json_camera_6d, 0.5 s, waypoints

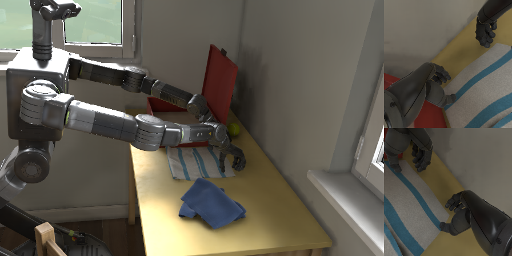R 150 161 1533, -5 89 44, 84 -20 50, 41, tips 15 19 124, 21 75 125, 4 75 125, -13 76 122, -28 77 110. L 116 85 1684, -5 90 43, -100 -1 -8, 41, tips 14 -19 124, 21 -75 125, 4 -75 125, -13 -76 122, -28 -77 110. Base. Camera 818, 8 -90 -43
{"right": {"position": [0.150, 0.161, 1.533], "rotation": [-0.535, -0.398, 0.745, 0.844, -0.204, 0.496], "gripper": 0.041, "thumb": [0.015, 0.019, 0.124], "index": [0.021, 0.075, 0.125], "middle": [0.004, 0.075, 0.125], "ring": [-0.013, 0.076, 0.122], "little": [-0.028, 0.077, 0.110]}, "left": {"position": [0.116, 0.085, 1.684], "rotation": [0.063, 0.429, -0.901, -0.997, -0.015, -0.077], "gripper": 0.041, "thumb": [0.014, -0.019, 0.124], "index": [0.021, -0.075, 0.125], "middle": [0.004, -0.075, 0.125], "ring": [-0.013, -0.076, 0.122], "little": [-0.028, -0.077, 0.110]}, "base": [0.000, 0.000, 0.000]}

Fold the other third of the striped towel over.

{"right": {"position": [0.149, 0.167, 1.536], "rotation": [-0.534, -0.400, 0.745, 0.844, -0.204, 0.496], "gripper": 0.041, "thumb": [0.015, 0.019, 0.124], "index": [0.021, 0.075, 0.125], "middle": [0.004, 0.075, 0.125], "ring": [-0.013, 0.075, 0.122], "little": [-0.028, 0.077, 0.110]}, "left": {"position": [0.115, 0.092, 1.687], "rotation": [0.063, 0.429, -0.901, -0.997, -0.015, -0.076], "gripper": 0.041, "thumb": [0.015, -0.019, 0.124], "index": [0.021, -0.074, 0.125], "middle": [0.004, -0.075, 0.125], "ring": [-0.013, -0.075, 0.122], "little": [-0.028, -0.078, 0.109]}, "base": [0.000, 0.000, -0.001]}
